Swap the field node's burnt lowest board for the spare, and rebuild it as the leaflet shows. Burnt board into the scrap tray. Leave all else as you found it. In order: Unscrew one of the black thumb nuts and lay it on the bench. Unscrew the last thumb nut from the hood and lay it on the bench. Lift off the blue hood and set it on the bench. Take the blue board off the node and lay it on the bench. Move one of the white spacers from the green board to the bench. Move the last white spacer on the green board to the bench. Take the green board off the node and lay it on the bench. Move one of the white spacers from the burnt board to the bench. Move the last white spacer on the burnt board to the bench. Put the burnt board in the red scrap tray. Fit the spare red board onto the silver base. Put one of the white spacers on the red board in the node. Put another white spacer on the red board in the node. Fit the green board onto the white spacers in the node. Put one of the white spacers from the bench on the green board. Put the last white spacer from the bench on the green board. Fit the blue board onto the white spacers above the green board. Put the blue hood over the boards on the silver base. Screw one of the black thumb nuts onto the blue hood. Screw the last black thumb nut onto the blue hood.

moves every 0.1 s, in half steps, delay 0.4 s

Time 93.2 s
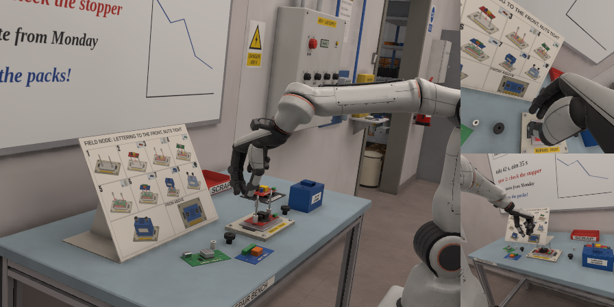C512 R520595585498600501447498585017t521547676i534586678m509585678r486557594l470555584e648526553

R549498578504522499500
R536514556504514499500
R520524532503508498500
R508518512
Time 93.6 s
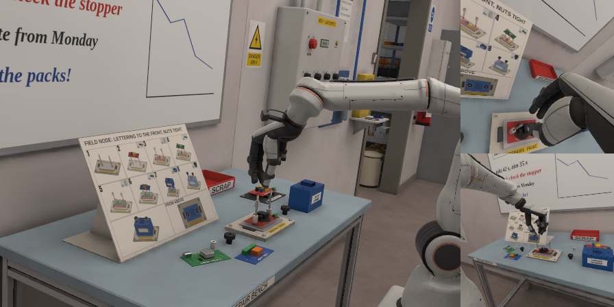C512 R533593604498600503462497592017t521547677i533586678m509586678r486557594l470555585e653527551

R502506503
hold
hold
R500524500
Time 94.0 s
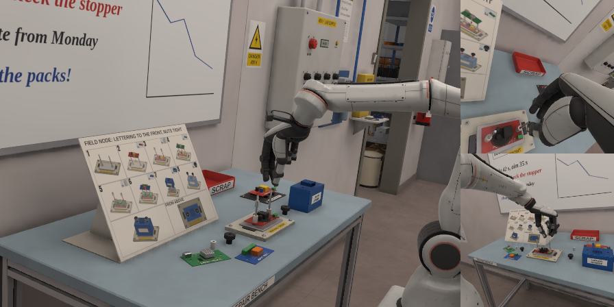C512 R539596614498600504471496595017t521547677i533586678m509586678r486557594l470555585e653527550

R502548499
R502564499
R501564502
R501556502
